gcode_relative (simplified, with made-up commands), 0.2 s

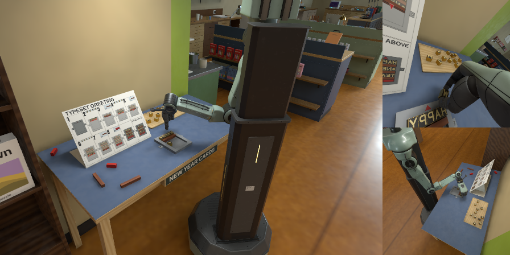R 221 431 66, 4 0 -100, 100 -1 4, 9, tips 19 35 148, 21 74 150, 8 53 78, -13 50 69. Base. Camera -1082 460 835, 85 -12 -51, -11 -99 4

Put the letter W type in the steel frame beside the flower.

G91 G1 X-47.6 Y-11.5 Z0.2 A-0.1 B-0.2 C16.2 S0.0
M100 (ring) 0.0 0.8 -1.4
